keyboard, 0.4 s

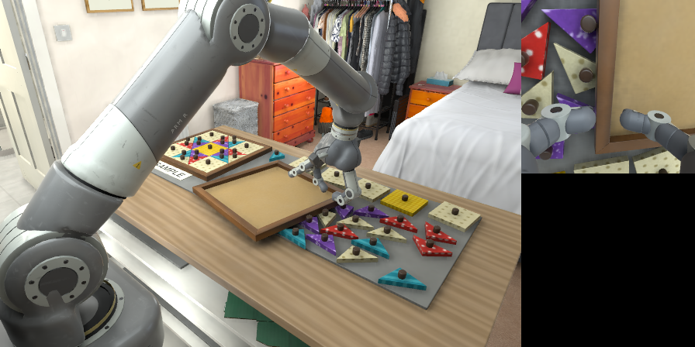R 177 473 834, -9 99 12, -58 -15 80, 24, tips 0 -25 157, 30 118 163, 0 22 160, -30 118 163. Base. Camera 533, 0 44 90, 100 1 0

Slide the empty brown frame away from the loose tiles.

> d1 f19 w1 x11 thumb 0 4 1 middle 0 -6 0
